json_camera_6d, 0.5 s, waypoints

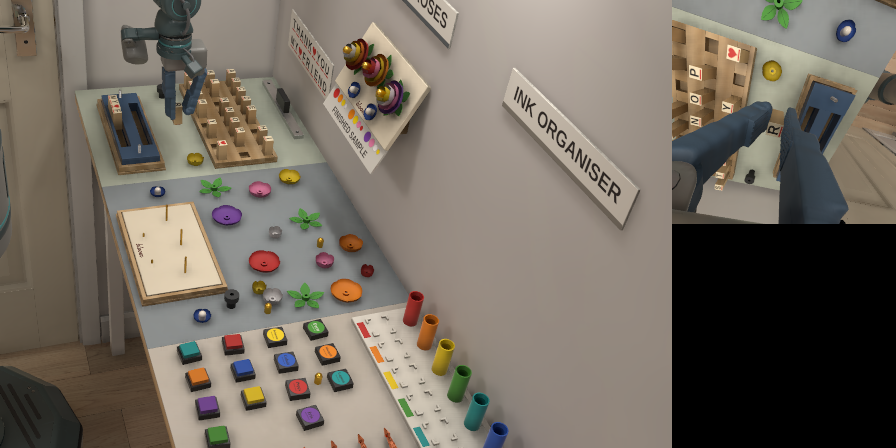R -328 -230 1726, -13 77 62, -93 13 -36, 17. Base. Camera 1886, 13 -77 -62
{"arm": {"position": [-0.328, -0.230, 1.726], "rotation": [0.357, 0.618, -0.700, -0.925, 0.131, -0.356], "gripper": 0.017}, "base": [0.000, 0.000, 0.000]}

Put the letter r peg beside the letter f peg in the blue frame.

{"arm": {"position": [-0.436, -0.243, 1.730], "rotation": [0.363, 0.623, -0.693, -0.921, 0.126, -0.368], "gripper": 0.000}, "base": [0.000, 0.000, 0.000]}
